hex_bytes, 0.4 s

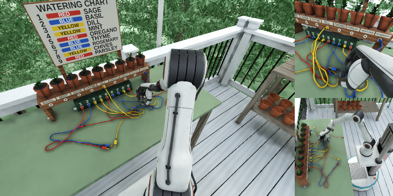R -47 683 664, -37 90 -24, -54 0 84, 10, tips 24 45 155, 25 90 157, 9 62 105, -14 58 94, -31 55 85. Base. Head -33 44. Camera 721, 0 69 72, 100 0 0

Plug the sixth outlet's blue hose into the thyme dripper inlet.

9568799688987F66EEF8880781D7E780D7D07EC8008097EF8017F87F78048077ED800800800800800
